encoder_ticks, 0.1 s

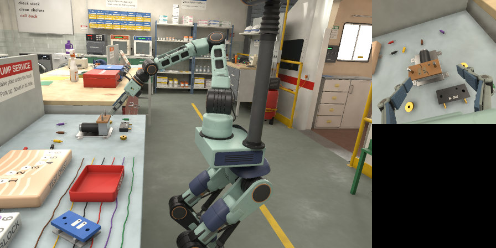R joints 109 50 86 123 -70 27 -161, 481 -287 114, 65 -5 -76, -7 -100 0, 124. Torso joints 225. Base. Camera 397 1007 455, -21 -93 -31, -98 21 5
3292,2615,3023,3449,1252,2353,216,124,225,0,0,2048

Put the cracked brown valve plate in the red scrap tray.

3225,2588,3026,3412,1277,2385,250,124,225,0,0,2048
